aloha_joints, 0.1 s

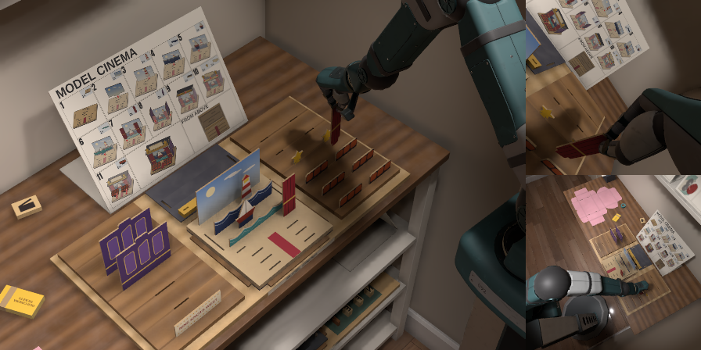R joints 103 45 107 -15 -22, -72 -587 188, -26 -9 -96, 9 -99 7, 0, tips 15 37 124, 17 50 125, 6 44 64. Torso joints 782. Base. Camera 900 335 1380, -44 -53 -73, -77 64 0
[1.794, 0.785, 1.865, -0.270, -0.391, 0.00, 0.015, 0.037, 0.124, 0.017, 0.050, 0.125, 0.006, 0.044, 0.064, 0.782, 0.000, 0.000, 0.000]

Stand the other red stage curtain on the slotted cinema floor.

[1.807, 0.720, 2.057, -0.389, -0.392, 0.00, 0.016, 0.046, 0.122, 0.017, 0.048, 0.123, 0.006, 0.044, 0.063, 0.782, 0.000, 0.000, 0.000]
